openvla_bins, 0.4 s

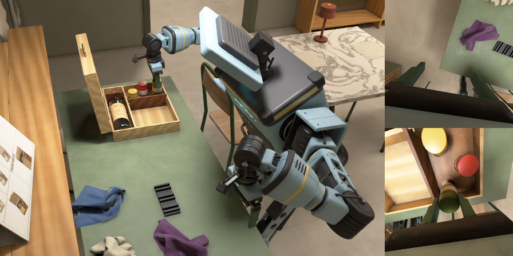R -168 -216 1995, 5 77 64, -30 -60 75, 44. L 136 225 1184, -4 78 62, -43 -58 70, 110. Base. Camera 1192, 3 -78 -62

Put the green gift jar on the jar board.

128 135 134 128 128 128 79 128 128 128 128 128 128 255 128 128 128
